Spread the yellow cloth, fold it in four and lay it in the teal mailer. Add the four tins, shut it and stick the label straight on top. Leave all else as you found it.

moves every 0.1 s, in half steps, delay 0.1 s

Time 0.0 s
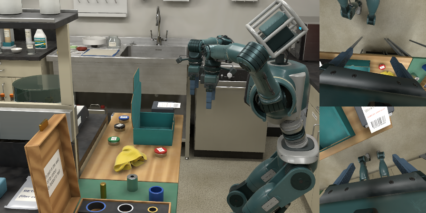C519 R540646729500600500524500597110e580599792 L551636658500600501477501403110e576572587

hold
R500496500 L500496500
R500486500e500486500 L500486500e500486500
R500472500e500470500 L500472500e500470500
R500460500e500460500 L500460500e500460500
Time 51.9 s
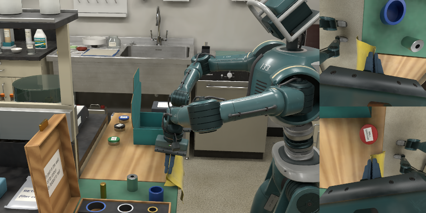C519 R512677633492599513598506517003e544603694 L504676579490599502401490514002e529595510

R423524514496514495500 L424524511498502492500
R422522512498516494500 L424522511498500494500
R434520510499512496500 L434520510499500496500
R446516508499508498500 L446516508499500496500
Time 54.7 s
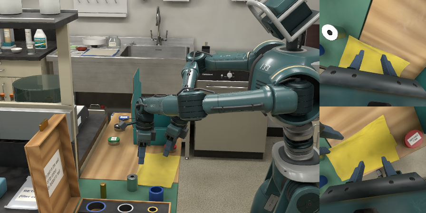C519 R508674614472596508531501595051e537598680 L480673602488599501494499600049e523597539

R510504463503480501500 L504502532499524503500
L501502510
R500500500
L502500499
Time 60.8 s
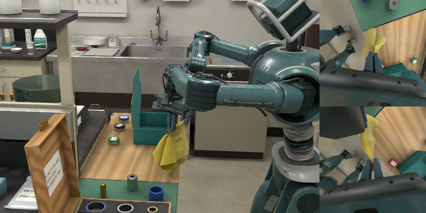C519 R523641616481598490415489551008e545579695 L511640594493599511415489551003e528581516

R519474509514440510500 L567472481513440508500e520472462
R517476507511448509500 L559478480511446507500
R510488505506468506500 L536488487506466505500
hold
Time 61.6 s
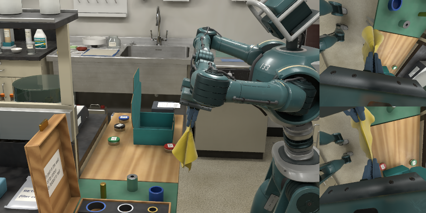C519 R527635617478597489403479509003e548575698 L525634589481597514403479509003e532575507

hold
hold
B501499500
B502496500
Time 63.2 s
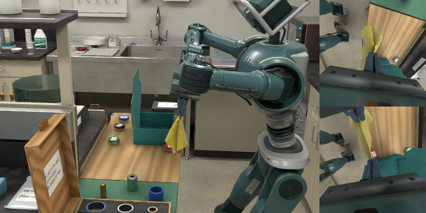C519 R519635647478597489403479509003e539575726 L516634619481597514403479508003e524575535

B514462500
B514462500
B514463501
B514463501
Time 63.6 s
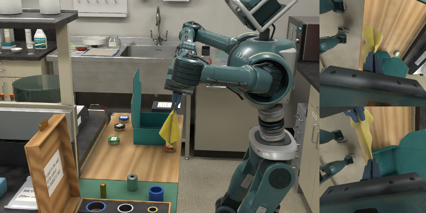C519 R514635664478597489403479509003e534575743 L511634637481597514403479508003e519575552

B514464500
B514465500
B513466501
B512467501
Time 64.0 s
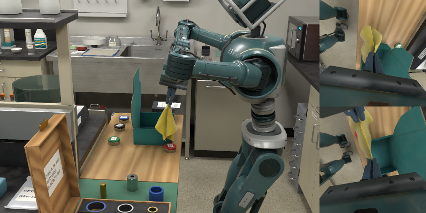C519 R509635681478597489403479508003e529575760 L506634653481597514402479508003e515575568

B511470500
B511473500
B510475500
B508478500
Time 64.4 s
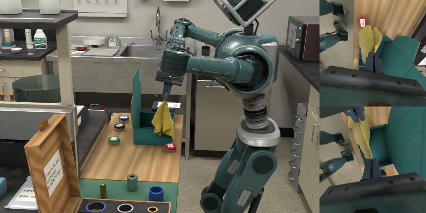C519 R505635694478597489403479508003e525575773 L502634666481597514402479508003e511575582

B507481500
B506484500
B505488501
B503492501
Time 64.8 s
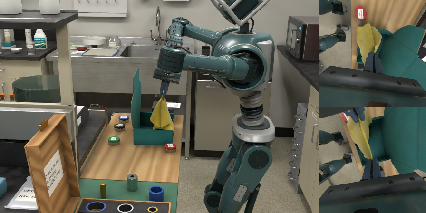C519 R502635702478597489403479508003e522575782 L500634674481597514402479508003e508575591

L501500497502500499500 B502495500
hold
L500500500
hold
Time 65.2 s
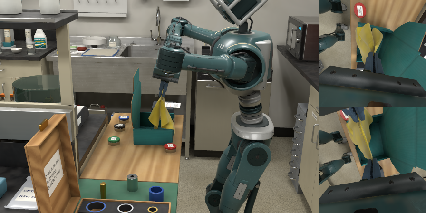C519 R502635704478597489403479508003e521575785 L499634676481597514402480508003e507575593

hold
hold
hold
hold
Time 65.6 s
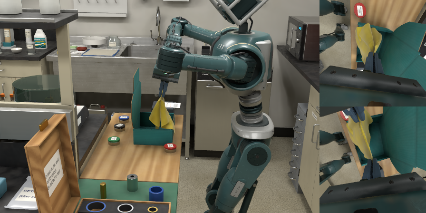C519 R502635704478597489403479508003e521575785 L499634676481597515402480508003e507575593

hold
hold
hold
hold
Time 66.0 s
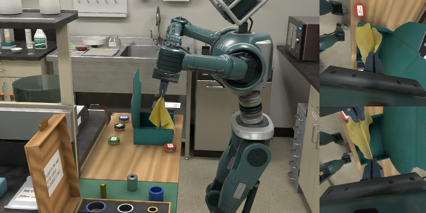C519 R502635704478597489403479508003e521575785 L499634676481597515402480508003e507575593

hold
hold
hold
hold
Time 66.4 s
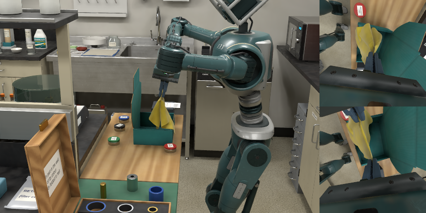C519 R502635704478597489403479508003e521575785 L499634676481597515402480508003e507575593

hold
hold
R478494517502500506500 L479494519500500506500
R456492535502498512500 L456492535500498513500
R446514536502498518500 L448512535500498521500
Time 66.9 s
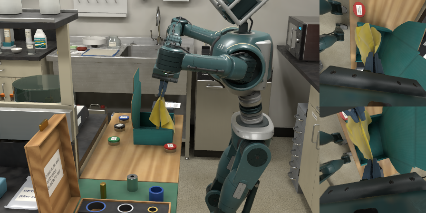C519 R500635705477597490403477508003e522575786 L498634677479597515403478508003e507575595

R449540524503500524500 L449538524501500525500
R457556511504500526500 L458556513503500524500
R466564504501500523500 L466564504503500522500
R471568503500500519500 L471568503502500520500e492536513
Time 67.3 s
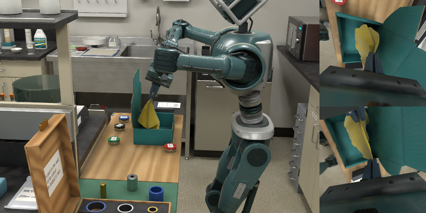C519 R489642711461592491408462506003e523580789 L487640683463592515408462507003e503578601

R475568501501500516500 L478570503503500516500e493536511
R483570499e488538489 L485570500
R492572496500500500500e487534485 L494572495500500500500
R512570492500500485500 L512572492498500488500
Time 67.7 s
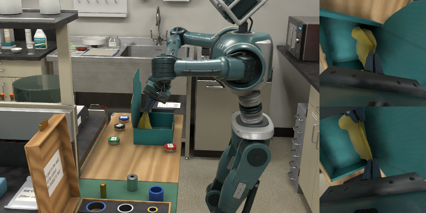C519 R484657711451587491413452506003e521589788 L482656684453587516412452507003e502586603

R532566488498500473500 L532568488498500473500
R548560485498500467500 L547558483498500465500
R556556485497500463500 L557554482497500463500
R553548483496500466500 L554546485498500467500e504516492
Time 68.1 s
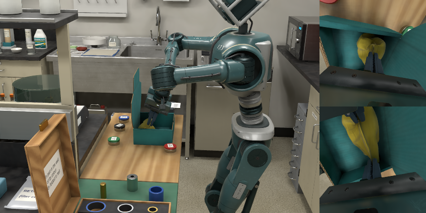C519 R490672709467594490406467507003e519596784 L488671681469594514406468507003e502595602

R546540486497500471500 L546540488497500471500
R543536489499500475500 L545538488498500473500
R539534490499500477517 L539534490499500475517
R524520495498500486500 L523518493
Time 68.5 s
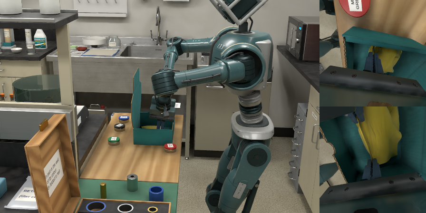C519 R501682705489599489401490507003e518601782 L499681678491599513401490508003e503599601

L508504498499500496500
hold
hold
R502496499 L500496500
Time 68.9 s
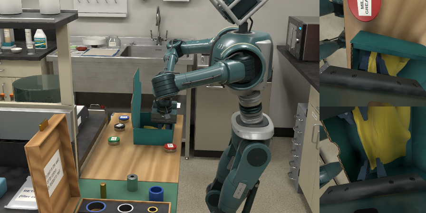C519 R504684705495599488400496507020e518603781 L502683677498599512400497507020e503601601

R504490499 L504490499
R504474501 L504476499
R503458501 L502458499
R498444501 L498444501
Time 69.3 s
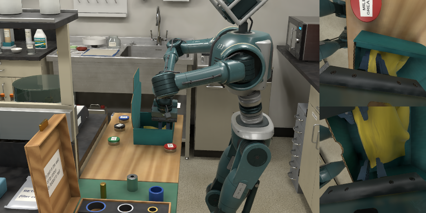C519 R504682705495599488400496507020e518601782 L502680677497599512400496508020e503599600

R496436499 L496438501
R494436500e499458504 L494438500
R496444499e500474500 L494442500e501462496
R498466501e501480502 L496466501
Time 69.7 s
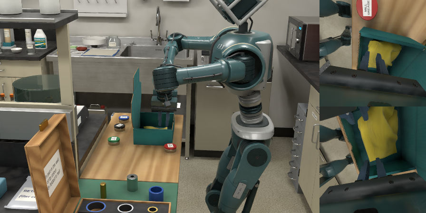C519 R503668705495599488400496507020e519594784 L501667677497599513400496508020e504593598

L501490502
hold
hold
R502526499501500496508 L501526502499500496508
